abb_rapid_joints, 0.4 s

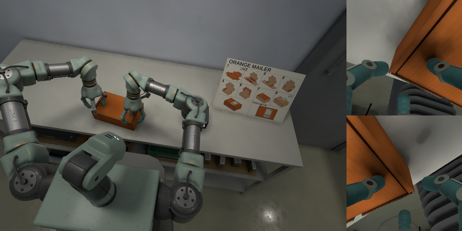R joints 85 7 -84 86 -121 115 21, 443 48 894, -21 6 -98, -92 -35 18, 55, tips 0 -37 146, 30 17 146, -31 19 147. L joints 107 41 -118 96 -99 97 -18, 474 247 895, -21 0 -98, 78 -61 -16, 55, tips 0 41 147, 28 -15 146, -29 -17 146. Torso joints 307. Base. Camera -68 -142 1754, 55 -1 -84, 12 -99 9
T_ROB_R: MoveAbsJ [85.3,7.1,-84.0,86.4,-120.7,115.1,21.3], vmax, fine, tool0;
T_ROB_R: g_MoveTo 55.2;
T_ROB_R: Set_thumb [0.0,-36.6,145.9];
T_ROB_R: Set_index [29.6,17.0,145.7];
T_ROB_R: Set_middle [-31.0,18.6,146.6];
T_ROB_L: MoveAbsJ [107.1,40.6,-117.6,96.0,-98.5,96.6,-18.4], vmax, fine, tool0;
T_ROB_L: g_MoveTo 54.8;
T_ROB_L: Set_thumb [0.0,41.2,146.7];
T_ROB_L: Set_index [27.5,-15.5,146.0];
T_ROB_L: Set_middle [-28.6,-17.3,145.7];
Set_torso [306.7];
Set_base [0.0,0.0,0.0];

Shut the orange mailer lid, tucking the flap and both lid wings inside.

T_ROB_R: MoveAbsJ [88.3,7.1,-83.0,87.6,-118.5,117.6,21.8], vmax, fine, tool0;
T_ROB_R: g_MoveTo 54.8;
T_ROB_R: Set_thumb [0.0,-35.8,146.2];
T_ROB_R: Set_index [30.0,17.0,145.8];
T_ROB_R: Set_middle [-30.9,18.4,146.7];
T_ROB_L: MoveAbsJ [110.7,40.9,-117.8,97.1,-97.4,100.5,-19.9], vmax, fine, tool0;
T_ROB_L: g_MoveTo 54.1;
T_ROB_L: Set_thumb [0.0,38.8,147.0];
T_ROB_L: Set_index [29.6,-16.5,146.1];
T_ROB_L: Set_middle [-30.2,-17.8,145.7];
Set_base [-0.1,0.0,0.0];
